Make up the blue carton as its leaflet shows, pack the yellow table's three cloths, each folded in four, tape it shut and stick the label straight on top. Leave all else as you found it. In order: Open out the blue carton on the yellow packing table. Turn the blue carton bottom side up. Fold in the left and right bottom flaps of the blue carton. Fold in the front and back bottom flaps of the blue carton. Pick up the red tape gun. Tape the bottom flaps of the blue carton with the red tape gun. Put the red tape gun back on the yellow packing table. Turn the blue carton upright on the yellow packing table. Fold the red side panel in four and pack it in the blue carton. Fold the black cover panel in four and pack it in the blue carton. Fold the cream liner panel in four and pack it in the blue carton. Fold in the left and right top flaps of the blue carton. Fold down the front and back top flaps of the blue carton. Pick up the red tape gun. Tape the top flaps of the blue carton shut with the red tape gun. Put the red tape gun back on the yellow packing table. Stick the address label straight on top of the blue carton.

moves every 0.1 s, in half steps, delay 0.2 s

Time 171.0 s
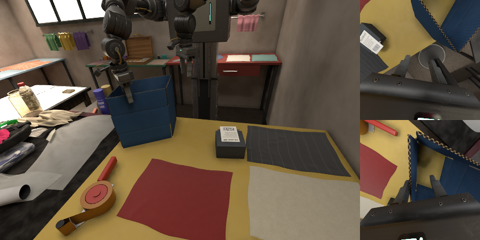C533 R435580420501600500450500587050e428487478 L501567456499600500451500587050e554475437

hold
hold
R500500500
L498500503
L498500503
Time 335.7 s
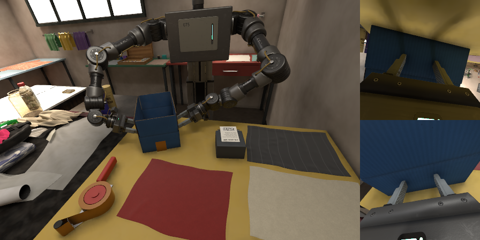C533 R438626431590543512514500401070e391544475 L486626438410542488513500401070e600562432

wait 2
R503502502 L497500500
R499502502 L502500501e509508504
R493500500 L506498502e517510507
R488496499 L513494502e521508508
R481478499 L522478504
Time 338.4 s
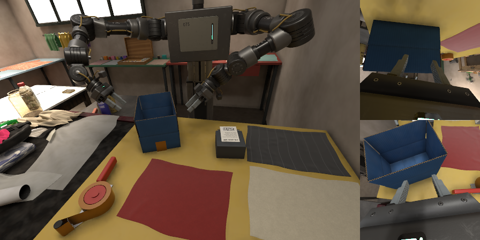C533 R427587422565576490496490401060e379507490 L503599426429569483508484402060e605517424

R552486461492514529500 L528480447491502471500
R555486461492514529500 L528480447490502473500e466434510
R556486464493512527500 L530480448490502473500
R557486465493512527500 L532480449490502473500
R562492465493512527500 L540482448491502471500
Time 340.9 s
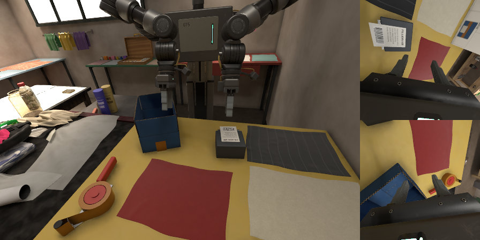C533 R481583397492593463481462409060e439489448 L539587385492593463481462409060e595492428

hold
B506500499
B517500496
B531500493
B542500490
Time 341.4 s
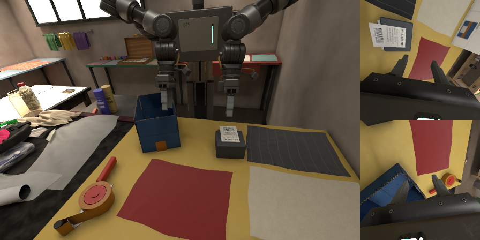C533 R480582396492592463480462410060e438489446 L539587383492592463481462410060e594492425

B551499488
B557499486
L498500499 B559499487
B559499488
B555499488
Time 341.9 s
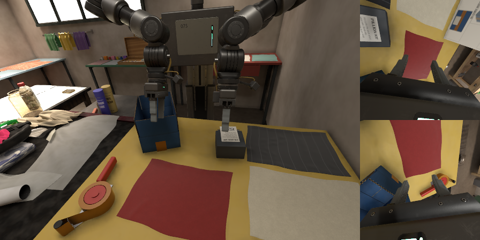C533 R470583373490593464477462410060e430489423 L528588358490593464477463410060e585492395

B547500490
B538500492
B525500494
B512500496
hold
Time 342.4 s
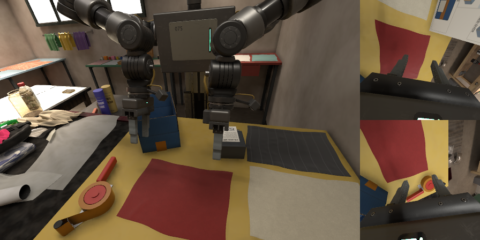C533 R459583349489593465473463411060e423489404 L517588331489593465474463411060e576492371

hold
hold
hold
hold
R498502499
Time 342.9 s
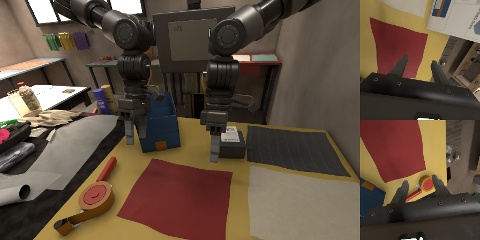C533 R460582350489593464473462411060e422489403 L517587332489593464474462411060e576492370

hold
hold
hold
hold
R500536500510500497496 L500532500510500497496
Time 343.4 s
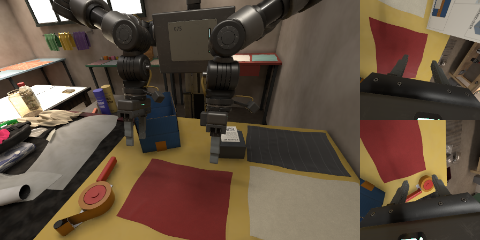C533 R459583350489593464473462411060e422489403 L517587332489593464474462411060e576492370

R500568503516500494500 L499562504516500494500
R501588506520500492500 L497580505520500492500
R500586503520500492500 L496578502519500494500
R501588506521500495500 L498576503521500495500
R503584507519500494500 L500574507521502495500
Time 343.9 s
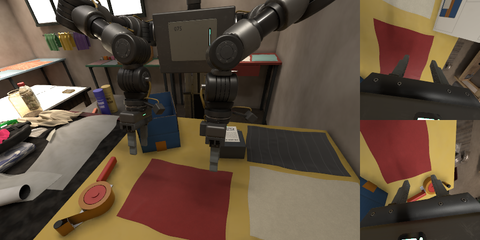C533 R459596350492596475472474408056e423500400 L517599333493596475472474408056e571502367

R503582507520500492500 L500574507520502492500
R501584506520500492500 L498576506520502492500
R499586504520500492500 L498574503520500492500e460574501
R499582504519500494500 L499574504519500494500e462578505
R500568503 L499564504e475570504
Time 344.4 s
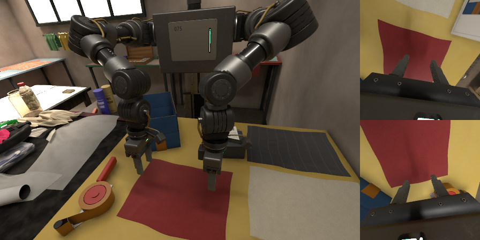C533 R460618351498600493471493405056e428518396 L516619334498600493470493405056e561518367

R502552501 L502550501503500500500e488552503
R500544503500500500500 L502544501e492542504
R502542501e504542501 L500542503e489540505
R500542500e505544503 L500544500e487534505
R500544500 L500542500e487532505
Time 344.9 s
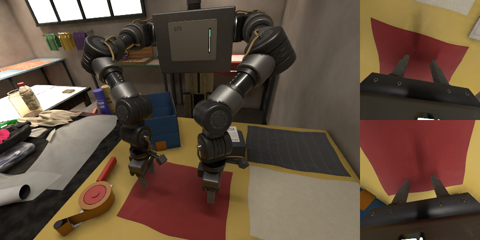C533 R460633352500600500471500404056e432530395 L516633335500600500471500404056e557532368

R500526500 L500526500
L502510501
hold
R500500500 L500498500
hold
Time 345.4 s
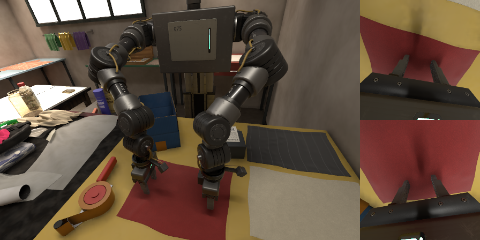C533 R460640352500600500471500404056e433535395 L516640334500600500471500404056e555536369

hold
hold
hold
R498498503 L497498500
L496498502
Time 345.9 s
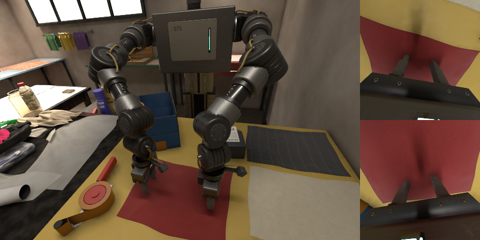C533 R460640352500600500471500404056e433535395 L516640334500600500471500404056e555536369

hold
hold
hold
R500502500
R500504500 L500504500
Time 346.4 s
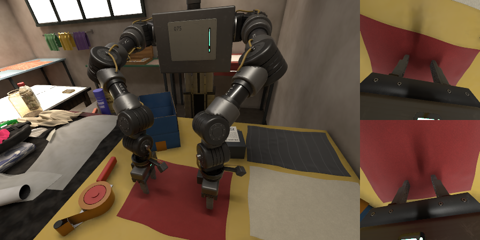C533 R459640352500600500471500404056e433535395 L516640335500600500471500404056e555536369

R500506500 L500508500
R500508500 L500508500
L500506500
R500506503 L500506500
L500506500
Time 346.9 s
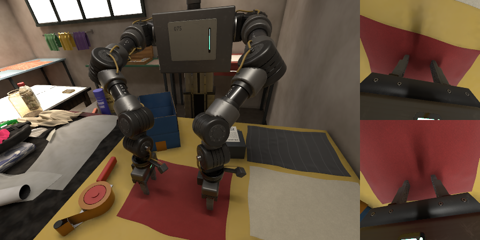C533 R459641352500600500471500404056e433536395 L516641334500600500471500404056e555537369

hold
R500506500
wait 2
R500506500500500500490 L500506500500500500490
R500506500500500500490 L500508500500500500490
R500506500500500500490 L500508500500500500490
L500506500
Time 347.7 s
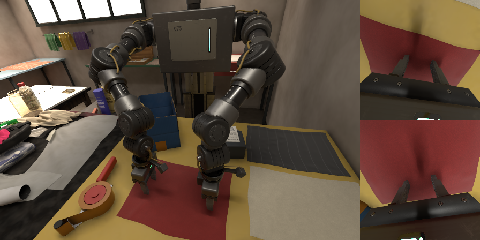C533 R459641352500600500471500404048e433536395 L516641334500600500471500404048e554538370

hold
L500508500
R500506500500500500490 L500508500500500500492
R500506500500500500490
R498506499500500500504 L500506500
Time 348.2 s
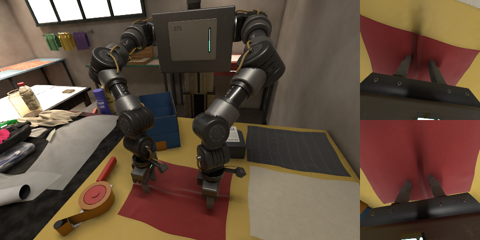C533 R460641352500600500471500404036e433536395 L516641335500600500471500404043e554538370

hold
R498506499500500500494 L500508500500500500491
R500506500500500500490 L500508500500500500490
L500506500500500500503
hold
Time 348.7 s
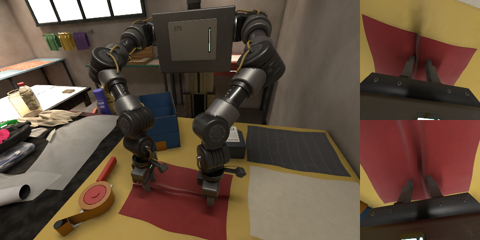C533 R459641352500600500471500404030e433536395 L516641335500600500471500404028e554538370

R498506499500500500490 L500508500500500500494
R498506499500500500490
R498506499500500500503 L500508500500500500490
L500506500
R500506500500500500490 L500508500500500500492
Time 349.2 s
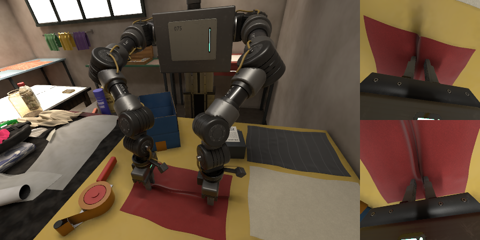C533 R459641352500600500471500404023e433536395 L516641335500600500471500404022e554538370

R500506500500500500490
R500506500500500500490
L500506500
hold
hold
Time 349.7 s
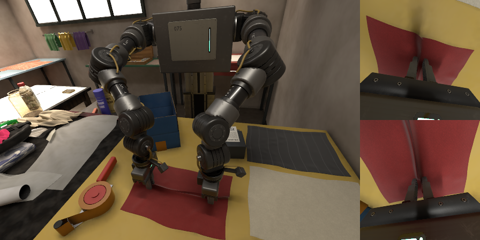C533 R460641352500600500471500404014e433536395 L516641335500600500471500404015e554538369

R498506499500500500494 L501508498501500498493
L501508498501500498493
R498506499500500500503 L500508500500500500500
hold
R498506499502500501495
hold
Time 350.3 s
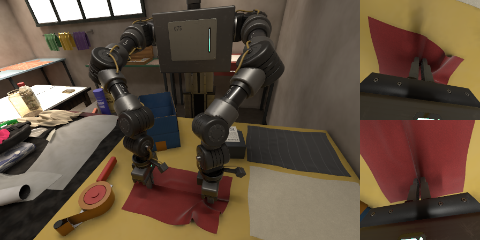C533 R460641352500600499471499404006e433536395 L516641335500600500471500404008e554538369

L500506500
hold
L500508500
hold
hold
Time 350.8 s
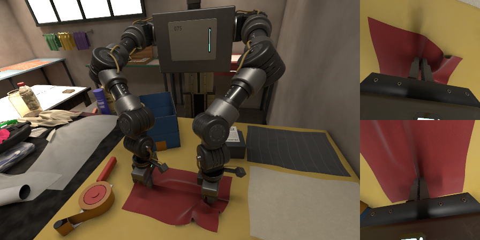C533 R460641352500600500471500404003e434536395 L516641335500600500471500404008e554538370

hold
R497508500
hold
R497506500
L500506500
hold
L500508500
R497506500500500500500
hold
R497508500
hold
hold
R497506500 L500506500
hold
L500508500
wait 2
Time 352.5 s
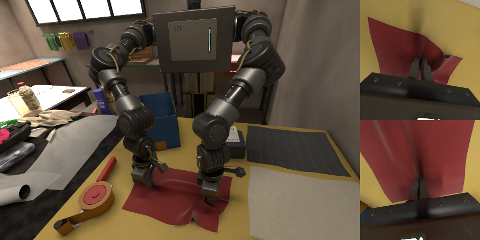C533 R460641352500600500471500404003e433536395 L516641335500600500470500404008e554538370

R497508500
hold
hold
R497506500
hold
hold
R497508500
L500506500
R497506500
L500508500
hold
hold
hold
R497508500
hold
hold
R497506500
hold
hold
hold
L500506500
R497508500
L500508500
R497506500
hold
hold
hold
R497508500
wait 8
R497504500 L502504501
R497500500 L502500501
R497498500 L503498500
R499492502 L503492500
R500482500 L502482501501500498495
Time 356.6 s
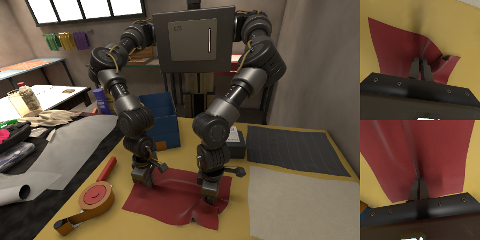C533 R459641352500600500471500404003e433536395 L516641335500600500470500404005e555537369

R500474500 L500474500
R500470500 L500470500500500500500
R498470499 L501470498
R500470497 L500470497
R498472499 L500472497
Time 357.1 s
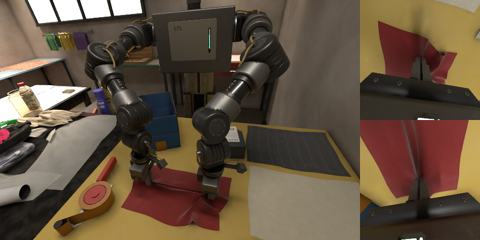C533 R459635352500600500471500404003e431531395 L516635334500600500470500404002e556532368

R498482499 L500482500
hold
R502500501502500501500
hold
R500500500
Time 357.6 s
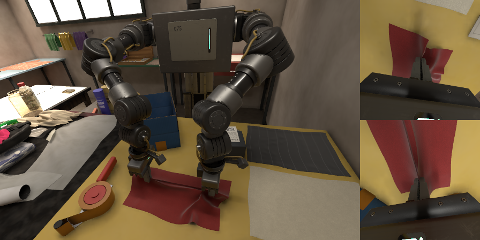C533 R459631352500600500471500404003e431528395 L516631334500600500471500404002e557529368

hold
hold
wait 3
R498486496 L500484497
R497470493 L497468493
R496460492 L496460492
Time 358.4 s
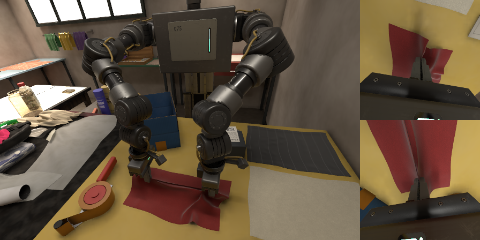C533 R459631351500600501471500404003e431528395 L516631334500600500470500404002e557529368

R497460493 L497462493
R499460492498502499500 L497460493
R500460490 L499460492
R499462492 L499460492
R497460490 L497462490
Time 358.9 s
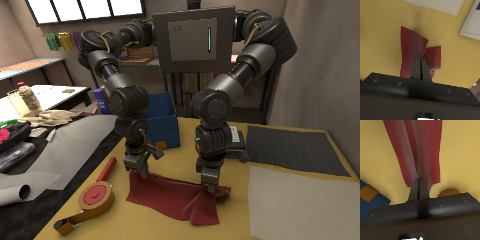C533 R459622349500600500470500405003e429521395 L515621332500600500470500404002e557522367

R497460488 L497460488
R494460484 L493460485
R494460481 L494460481
R494460481 L494460481
R494458481 L494458481
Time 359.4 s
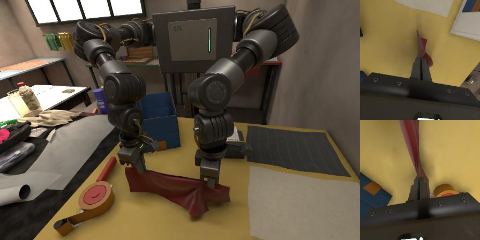C533 R457610346500600500470500405003e430515395 L514610328500600500470500404002e555516368

R494462484 L494460484
R495474489 L495476489
R498490496 L499492494
hold
L500500500
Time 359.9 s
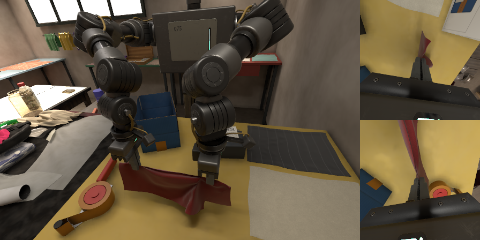C533 R456603342500600500470500405003e432510395 L513603325500600500471500404002e552513369

hold
hold
hold
hold
hold
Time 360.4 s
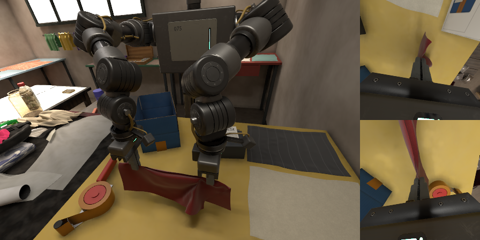C533 R456603342500600500470500405003e433510395 L513603325500600500471500404002e552512369

hold
hold
hold
hold
hold
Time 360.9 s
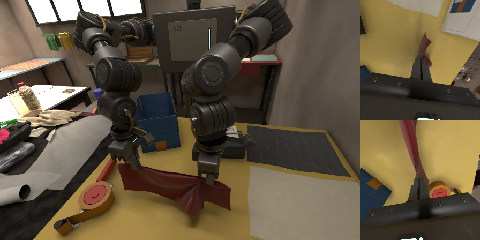C533 R456603342500600500470500405003e433510395 L513603325500600500471500404002e552512369

hold
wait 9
R500516500 L500516500
R498534499 L501534498
R500544497 L500544497
R500542497 L500542500
